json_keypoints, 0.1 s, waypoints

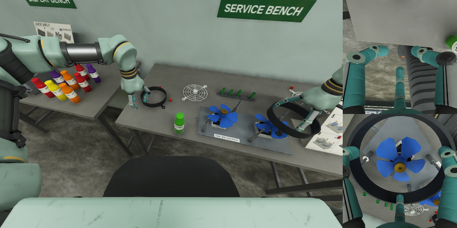R 402 -541 180, 0 0 -100, -6 100 0, 142, tips 0 -80 142, 69 41 148, -69 40 147. L 498 162 176, 0 0 -100, 36 -93 0, 48, tips 0 32 146, 28 -16 146, -28 -16 147. Base. Head 0 52. Camera 101 -2 583, 62 0 -79, 0 -100 0
{"right": {"points": [402.2, -540.7, 300.3, 407.7, -621.5, 180.3, 397.2, -459.7, 180.4], "thumb": [0.0, -80.2, 142.1], "index": [69.1, 40.6, 147.6], "middle": [-69.4, 40.4, 147.4]}, "left": {"points": [498.4, 162.1, 295.6, 510.8, 130.8, 175.5, 486.1, 194.0, 175.6], "thumb": [0.0, 31.7, 146.2], "index": [27.5, -15.9, 146.2], "middle": [-28.2, -15.8, 146.6]}, "base": [0.0, 0.0, 0.000], "head": [0.001, 0.902]}

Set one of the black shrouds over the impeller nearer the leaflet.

{"right": {"points": [424.8, -522.5, 296.5, 420.7, -602.8, 176.3, 428.9, -441.5, 176.7], "thumb": [0.0, -133.1, 95.4], "index": [117.6, 70.8, 89.2], "middle": [-118.7, 68.8, 89.3]}, "left": {"points": [498.2, 162.1, 295.7, 510.7, 130.4, 175.7, 485.8, 194.1, 175.8], "thumb": [0.0, 31.0, 146.2], "index": [27.5, -15.7, 146.2], "middle": [-28.2, -15.9, 146.6]}, "base": [-0.3, -0.1, -0.001], "head": [0.009, 0.900]}
